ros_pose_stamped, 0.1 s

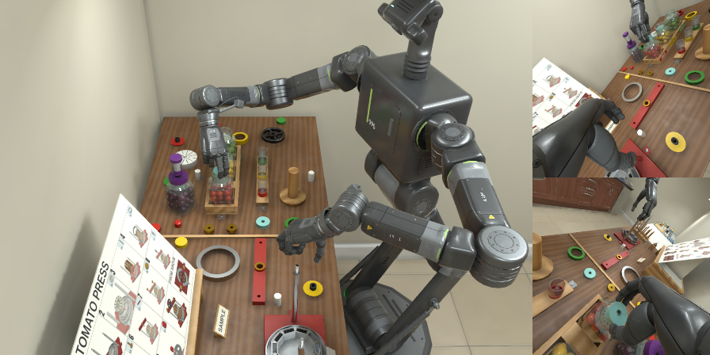R 469 -232 147, 0 0 -100, 8 100 0, 39, tips 14 19 124, 24 72 125, 6 73 126, -10 43 56, -22 42 51. L 398 230 206, 0 -1 -100, -70 72 0, 60, tips 15 -9 124, 24 -85 125, 6 -85 125, -10 -40 66, -21 -39 59. Base. Camera 811 1061 1191, -28 -73 -63, -94 35 0
right_pose: {position: {x: 0.4692, y: -0.2321, z: 0.1471}, orientation: {x: 0.040, y: 0.999, z: 0.001, w: 0.000}}
right_gripper: {position: 0.0390}
right_thumb: {thumb_x: 0.0140, thumb_y: 0.0186, thumb_z: 0.1243}
right_index: {index_x: 0.0237, index_y: 0.0721, index_z: 0.1252}
right_middle: {middle_x: 0.0061, middle_y: 0.0732, middle_z: 0.1257}
right_ring: {ring_x: -0.0098, ring_y: 0.0428, ring_z: 0.0560}
right_little: {little_x: -0.0220, little_y: 0.0421, little_z: 0.0506}
left_pose: {position: {x: 0.3983, y: 0.2302, z: 0.2062}, orientation: {x: 0.376, y: -0.926, z: 0.003, w: 0.001}}
left_gripper: {position: 0.0604}
left_thumb: {thumb_x: 0.0150, thumb_y: -0.0094, thumb_z: 0.1244}
left_index: {index_x: 0.0239, index_y: -0.0849, index_z: 0.1249}
left_middle: {middle_x: 0.0063, middle_y: -0.0845, middle_z: 0.1252}
left_ring: {ring_x: -0.0100, ring_y: -0.0404, ring_z: 0.0657}
left_little: {little_x: -0.0211, little_y: -0.0391, little_z: 0.0593}
base: {forward: 0.0000, left: 0.0000, turn_left: 0.000}

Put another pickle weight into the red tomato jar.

right_pose: {position: {x: 0.4695, y: -0.2320, z: 0.1472}, orientation: {x: 0.040, y: 0.999, z: 0.001, w: 0.000}}
right_gripper: {position: 0.0441}
right_thumb: {thumb_x: 0.0140, thumb_y: 0.0152, thumb_z: 0.1243}
right_index: {index_x: 0.0237, index_y: 0.0760, index_z: 0.1252}
right_middle: {middle_x: 0.0061, middle_y: 0.0773, middle_z: 0.1257}
right_ring: {ring_x: -0.0100, ring_y: 0.0426, ring_z: 0.0559}
right_little: {little_x: -0.0215, little_y: 0.0417, little_z: 0.0509}
left_pose: {position: {x: 0.3981, y: 0.2301, z: 0.2063}, orientation: {x: 0.376, y: -0.926, z: 0.003, w: 0.001}}
left_gripper: {position: 0.0602}
left_thumb: {thumb_x: 0.0150, thumb_y: -0.0093, thumb_z: 0.1243}
left_index: {index_x: 0.0240, index_y: -0.0855, index_z: 0.1252}
left_middle: {middle_x: 0.0063, middle_y: -0.0843, middle_z: 0.1252}
left_ring: {ring_x: -0.0101, ring_y: -0.0401, ring_z: 0.0655}
left_little: {little_x: -0.0205, little_y: -0.0386, little_z: 0.0589}
